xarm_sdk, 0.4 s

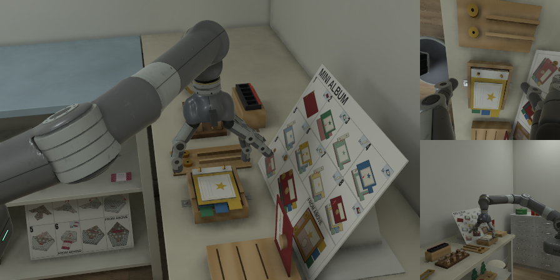R 599 281 88, 3 -1 -100, 98 19 3, 137, tips 0 -82 177, 30 125 157, 0 79 179, -30 125 156. Base. Camera 612 -726 746, -1 86 -52, 100 0 -3
arm.set_servo_cartesian([599.2, 280.6, 87.6, 178.2, 1.0, 101.0])
arm.set_gripper_position(766)
arm.move_thumb(0.0, -81.8, 176.5)
arm.move_index(30.3, 124.7, 157.0)
arm.move_middle(0.0, 78.7, 178.6)
arm.move_ring(-30.3, 125.0, 156.2)
base.move(0.0, 0.0, 0.0)

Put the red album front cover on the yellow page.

arm.set_servo_cartesian([605.2, 221.5, 122.2, 171.1, 10.8, 115.0])
arm.set_gripper_position(656)
arm.move_thumb(0.0, -71.2, 176.1)
arm.move_index(30.3, 124.7, 157.1)
arm.move_middle(0.0, 67.2, 178.1)
arm.move_ring(-30.3, 124.4, 156.4)
base.move(0.2, 0.0, 0.0)
